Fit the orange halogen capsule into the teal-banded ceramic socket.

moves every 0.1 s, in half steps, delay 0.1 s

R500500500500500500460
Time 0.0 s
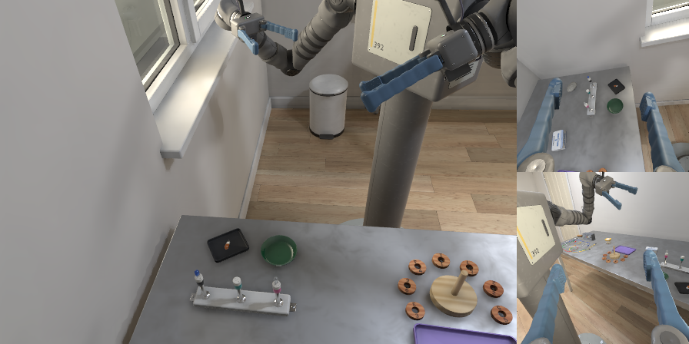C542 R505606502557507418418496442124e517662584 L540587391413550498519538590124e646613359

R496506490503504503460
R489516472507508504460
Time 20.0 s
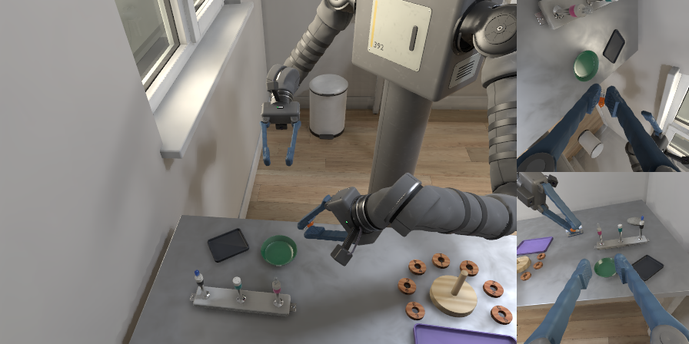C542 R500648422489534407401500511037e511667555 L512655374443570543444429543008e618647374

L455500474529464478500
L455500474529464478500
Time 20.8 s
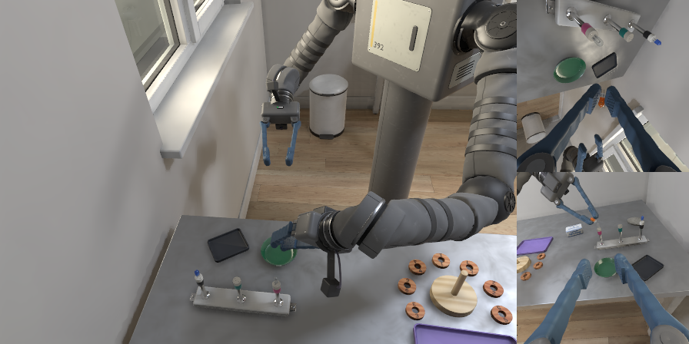C542 R500648422489534407401500511037e511667555 L497655366444570544420441492008e601642375

L455500474529464478500e458464497
L454500475529464478500
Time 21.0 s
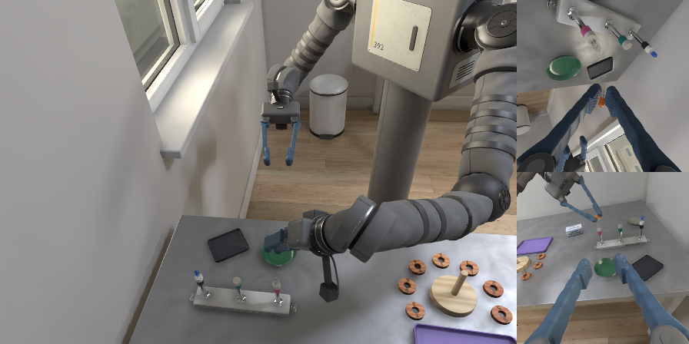C542 R500648422489534407401500511037e511667555 L494655364444570544417448479008e597639375

L456500476527462476500
L456502476527464476500e456462501
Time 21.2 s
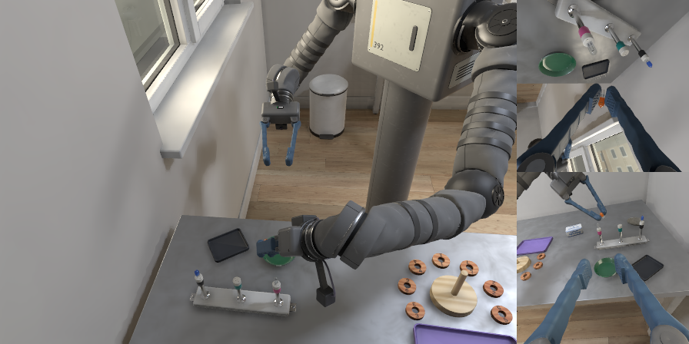C542 R500648422489534407401500511037e511667555 L490655362444570544417455467008e593636375

L455504477527464476500e456458501
L455506474527464479500
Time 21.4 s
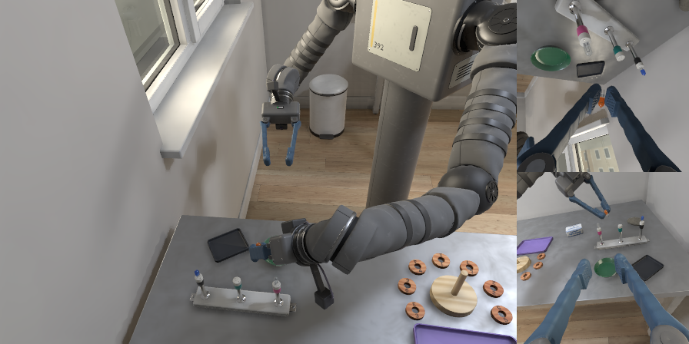C542 R500648422489534407401500511037e511667555 L486655360445571544418464455008e589633375

L456510476529462478500
L459516478527462476500
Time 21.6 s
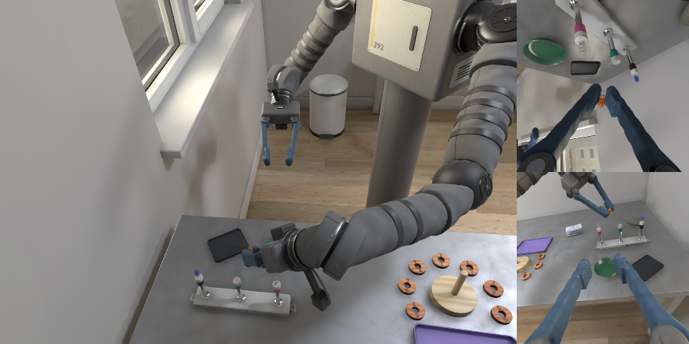C542 R500648422489534407401500511037e511667555 L483656358445571544421473444008e586629375

L463524480527464476500e455458511
L473534484523468480500
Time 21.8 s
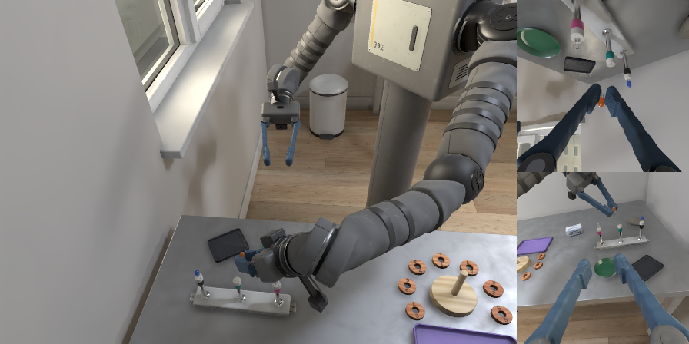C542 R500648422489534407401500511037e511667555 L479657356445570545426483434008e581626376

L483542489519474485500
L492540494511482489500
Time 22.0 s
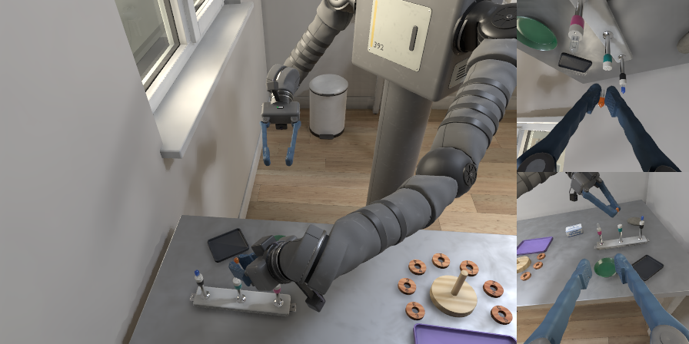C542 R500648422489534407401500511037e511667555 L476659355445571545432493427008e578622377

L497532497
L499522499
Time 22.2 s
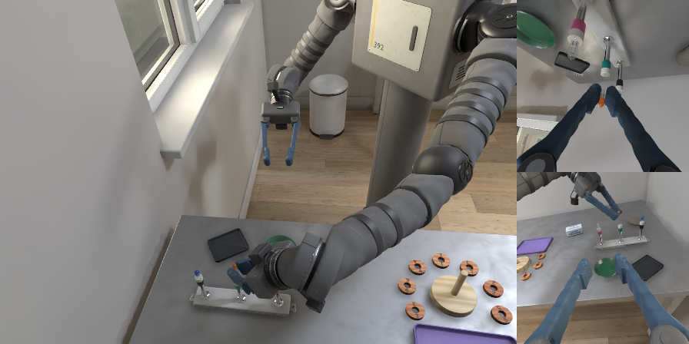C542 R500648422490534407401500511037e511667555 L476663354445570544437499423008e576622378

L500514500
hold
